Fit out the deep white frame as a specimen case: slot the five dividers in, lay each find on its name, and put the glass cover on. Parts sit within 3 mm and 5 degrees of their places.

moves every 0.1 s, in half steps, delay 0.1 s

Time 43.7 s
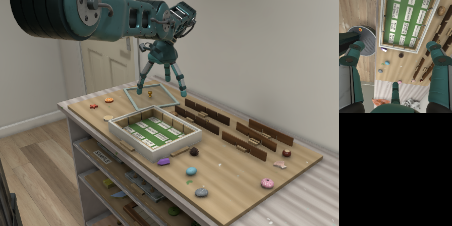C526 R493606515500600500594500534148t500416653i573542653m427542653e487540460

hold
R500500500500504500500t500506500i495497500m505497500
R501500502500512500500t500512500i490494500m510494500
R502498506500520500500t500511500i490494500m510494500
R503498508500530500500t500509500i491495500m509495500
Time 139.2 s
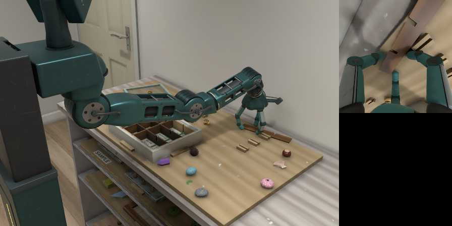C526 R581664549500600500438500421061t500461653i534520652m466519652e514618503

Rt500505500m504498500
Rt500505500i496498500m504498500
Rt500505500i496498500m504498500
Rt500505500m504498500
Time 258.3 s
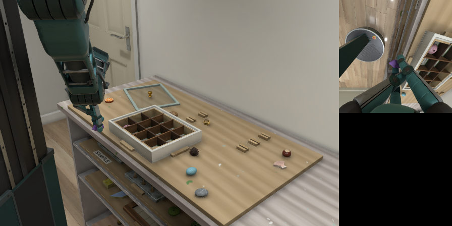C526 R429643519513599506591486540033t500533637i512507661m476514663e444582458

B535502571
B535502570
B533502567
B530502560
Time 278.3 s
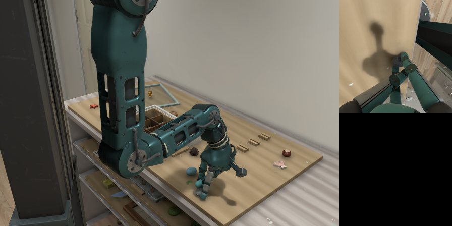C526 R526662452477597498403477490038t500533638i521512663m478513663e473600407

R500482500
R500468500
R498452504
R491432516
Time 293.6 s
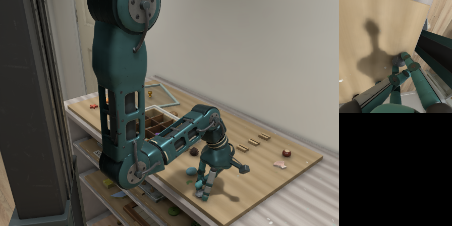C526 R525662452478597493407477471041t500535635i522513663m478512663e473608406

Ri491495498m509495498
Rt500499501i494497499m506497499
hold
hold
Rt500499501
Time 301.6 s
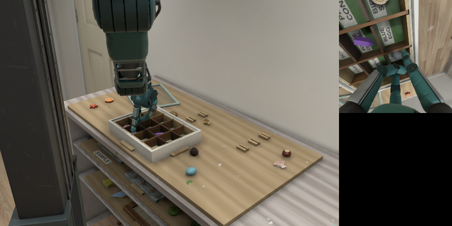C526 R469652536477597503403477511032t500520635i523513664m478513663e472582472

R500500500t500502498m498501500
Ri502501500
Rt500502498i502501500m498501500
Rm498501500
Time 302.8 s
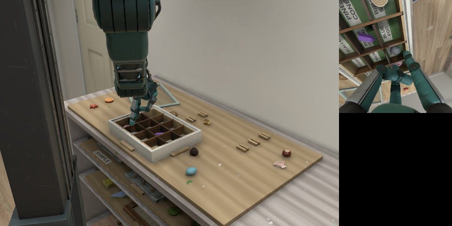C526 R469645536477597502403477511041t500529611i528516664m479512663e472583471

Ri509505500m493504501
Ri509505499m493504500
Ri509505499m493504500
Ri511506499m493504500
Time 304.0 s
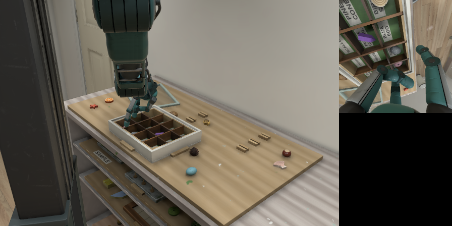C526 R469645536477597502403477511072t500530607i555532659m466520664e472583471

Rm493504499
Ri500500498m493504499
Ri496498499m493504499
Ri495497500
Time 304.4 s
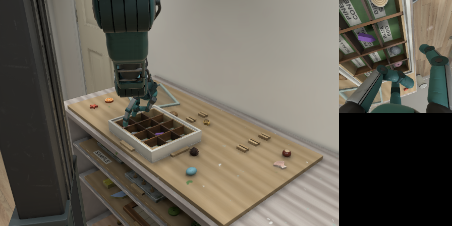C526 R469645536477597502403477511080t500530607i560535656m461523664e472583471

Ri494497500m493504499
Ri494497499m493504499
R509500496i495497499m493504499
R527500489501498497500i495497499m493504499
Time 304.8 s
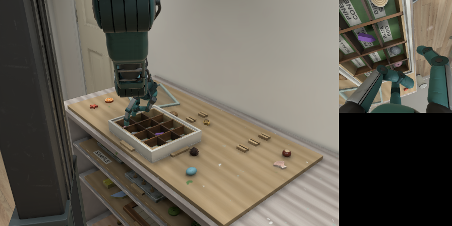C526 R469645536477597502403477511077t500530607i554531655m459524664e472583471

R551498480501494494500i495497498m493504499
R576498470501490494500i495497498m493504499
R592498464500488493500m493504499
R595500462500488493500m493504499
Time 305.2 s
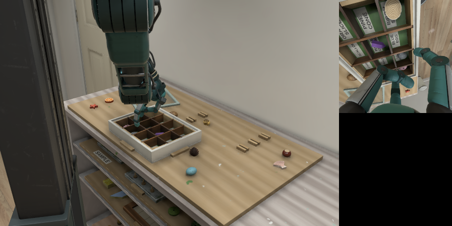C526 R479645532480598502402480507075t500530607i547527653m454527663e476588466

R596500464502490492500m493504498
R595498465502490492500m493504498
R592498464502488492500m493504498
R593498463502488492500
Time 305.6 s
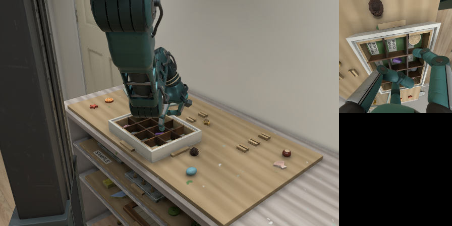C526 R501644524485599501401485499078t500530607i545526652m449529662e484594458

R596498464500490493500m493504498
R596498464500490493500m493504498
R595500465502488492500m493504498
R595500465502488492500m493504498
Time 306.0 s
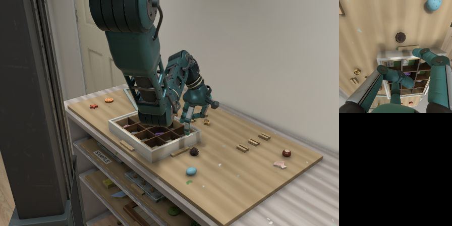C526 R522644516490600501401490490080t500530607i545526652m446531662e491597452

R593498463502490492500m493504498
R593498463502490492500m493504498
R593498463502488492500m493504497
R595498465502488492500m493504497
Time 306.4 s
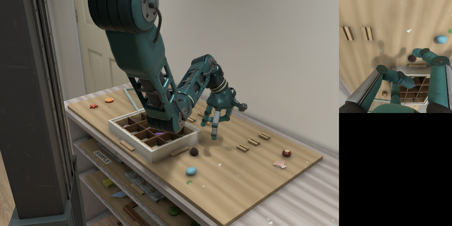C526 R543644508496600501402496481085t500530607i545526652m439535660e497598447

R595498465502490492500m493504497
R595498465502490492500
R595498462500490490500t500500499m493504497
R593498463500490490500t500499497m493504497
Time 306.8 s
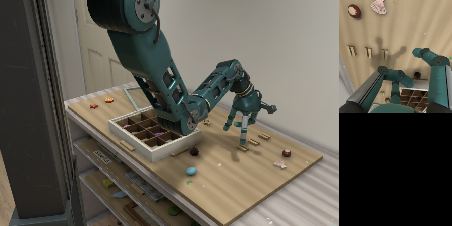C526 R564643500501600502404502473087t500530607i545526652m436537659e505597444

R593498463502488492500m493504497
R593500463502488492500t500499497m493504497
R585510469502490492500m493504497
R567528474501492494500m493504497
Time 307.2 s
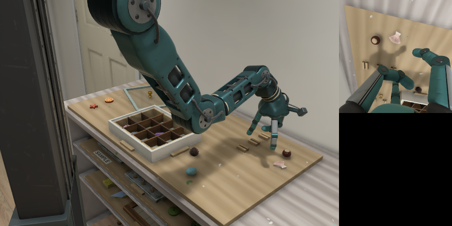C526 R585643492507600503407508465091t500529604i545526652m431540657e514594442

R541536482m493504496
R517534493501498497500t500500501m494504496
R503524501t500500502m496502498
Rt500500501m501500500
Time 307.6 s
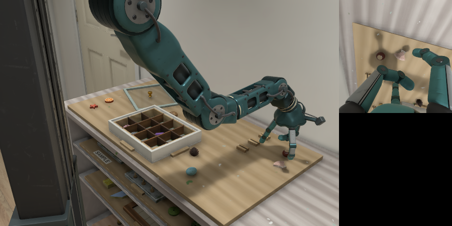C526 R595650488509599504408510461096t500528603i545526652m424544653e520591441

Rt500499498
R499500498t500499497m501500500
Rm502499500
Rm503498501
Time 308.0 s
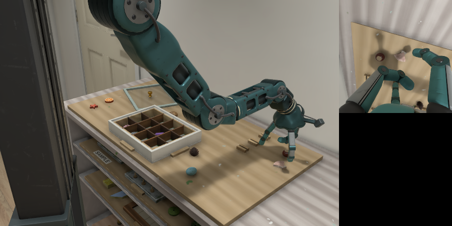C526 R595651488510599504409511461095t500528602i545526652m424544653e520591441

Rm504498501
Rm505497501
Rm505497501
Rt500501501m500500499
Rm506496501
Rt500501502m507496501
Rm508496501
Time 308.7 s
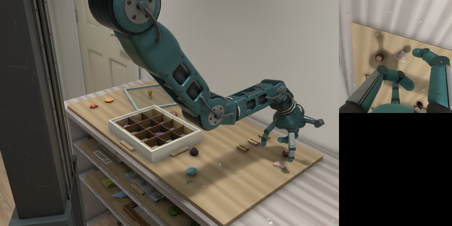C526 R595651488510599504409511461090t500528602i545526652m431540654e520591441

Rt500501502m507496501
Rt500501502m507496500
Rt500501502m506496500
Rt500500502m506497499
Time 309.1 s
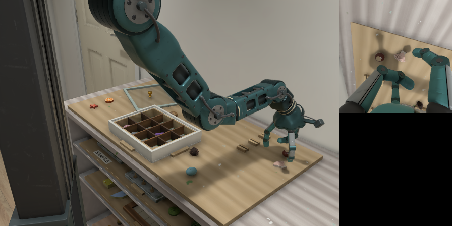C526 R595651488510599504409511461083t500529604i545526652m441534655e520591441

Rm506497499
Rm506497499
Rm506497499
Rm505497498
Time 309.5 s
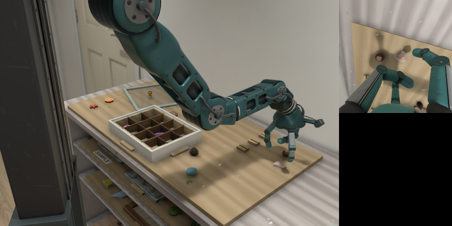C526 R595651488510599504409511461078t500529606i545526652m449530654e520591441

Rm505497498
R500506500m501500500
R501518502m501499500
R501530502
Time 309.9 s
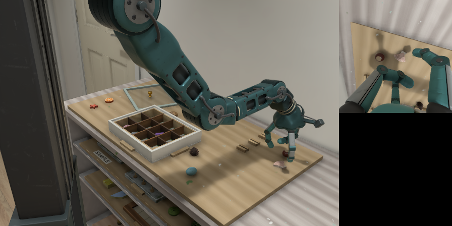C526 R595652488510599504409511461073t500529606i545526652m454526653e520591441

R501536502t500500499
R501532502503500501500t500501500
R500524500t500500501
R500514500t500500501
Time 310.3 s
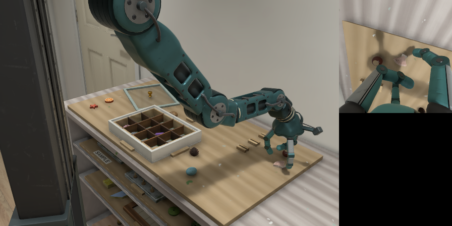C526 R595659489510599504409511461073t500530606i545526652m455526653e521590442

R500506500t500499500
hold
hold
Rt500500499
Rt500501500
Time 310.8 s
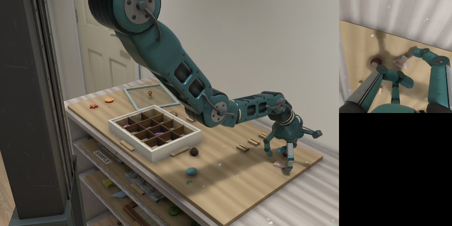C526 R595661489510599505409511461073t500529606i545526652m455526653e521589442

hold
hold
Rt500506514i482489509m518489508
Rt500507524i470483509m530483509
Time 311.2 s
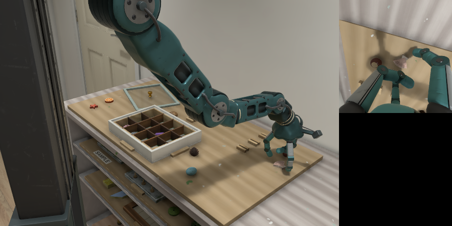C526 R595661489510599505409511461073t500530607i545526653m455526653e521589442

Rt500504525
Rt500500514
Ri491495499m511494498
Ri493496499m505497499
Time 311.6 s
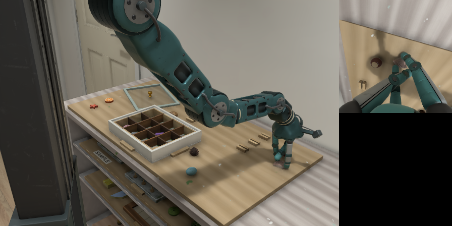C526 R595660489510599505409511461038t500535635i520511662m479512663e521589442

Ri497498500m506497499
Ri495497499m505497499
hold
Ri497498499
R500502500i496497499
R500500500i494497498
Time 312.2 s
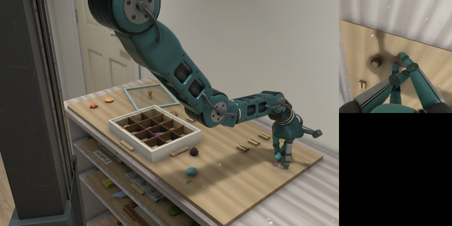C526 R595660489510599505409511461035t500535635i519511663m483510662e521589442

R500498500
R502496499i493496498
R500494500i492495498m505497498
R500492500m506497498
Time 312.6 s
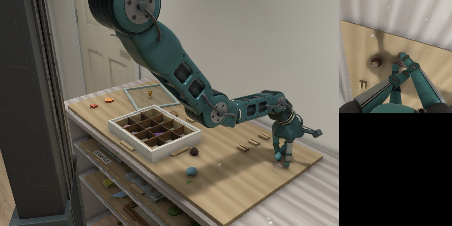C526 R595660488510599505409511461035t500535635i518511662m482510662e521590442

R500486500i491495497m507496498
R500480500
R500468500i491495497m509495497
R497456502m510494497
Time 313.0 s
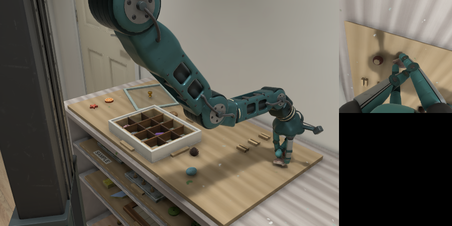C526 R595656488510599505409511461035t500535635i517510662m481511663e520590441

R484438508498504501500m511494497
R466428521498506501500i491495497
R441442535499510503500m512493496
R423462547499514503500i490494497m513493496
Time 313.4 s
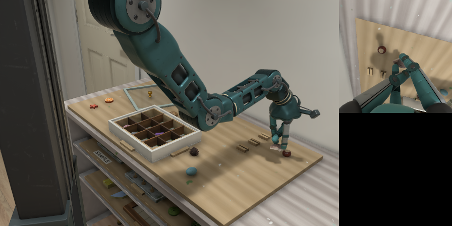C526 R590643492510599504407511464035t500535635i517510662m481511663e517592442

R417474552499514503500
R415480553499514503500m513492496
R417480552499514503500i488493496
R415480550498514504500i487493496m513492495
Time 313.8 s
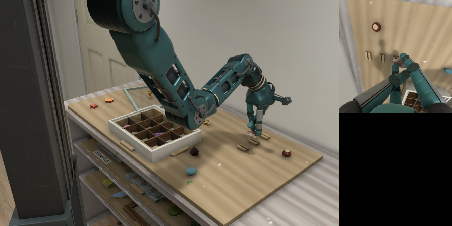C526 R572637503508600503404509474034t500535635i518511662m483510662e509594446

R414478551498514504500i486492496
R415478553499514503500m514492495
R415478553499514503500
R415480553501514504500i487492496
